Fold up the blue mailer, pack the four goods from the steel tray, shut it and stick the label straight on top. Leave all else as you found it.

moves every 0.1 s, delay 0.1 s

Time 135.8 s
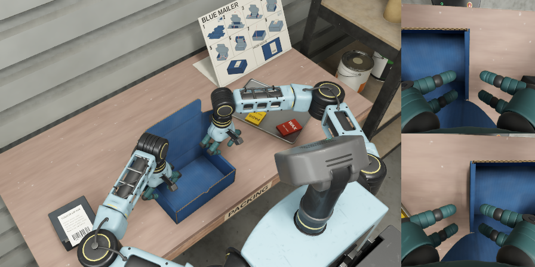C551 R515773454500600500424500435033t519475609i519525610m481525609r481475610e591720456 L467774412500600500424500435034t519525610i519475610m481475609r481525609e444724340

Lt500528520i500471521m500470521r500530521
Lt500535516i500466517m500465517r500534517
Lt500524508i500471508m500471508r500529508
hold
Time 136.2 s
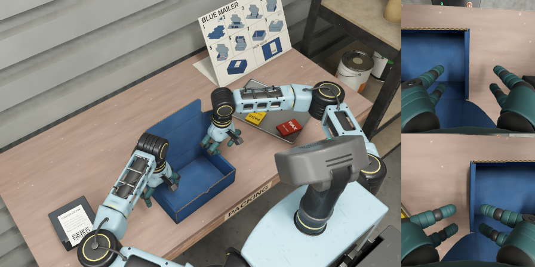C551 R515773454500600500424500435033t519475609i519525610m481525609r481475610e591720456 L467774412500600500424500435096t519557631i519446631m481445631r481555631e444724340

Lt500505500m500493500
hold
hold
Rt500497505i500503505m500503505r500496505
Rt500486515i500515515m500515515r500485515
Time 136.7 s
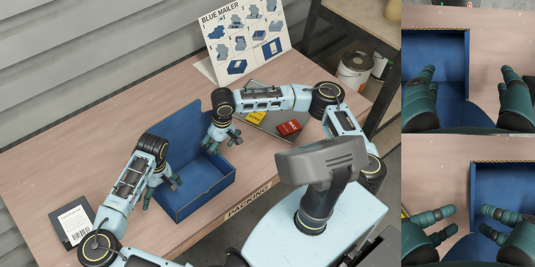C551 R515773454500600500424500435033t519475610i519525610m481525609r481475610e591720456 L467774412500600500424500435112t519566631i519434631m481434631r481566631e444724340

Rt500472520i500530521m500530521r500470521
Rt500464516i500535517m500535517r500466517
Rt500475508i500529508m500529508r500471508
hold
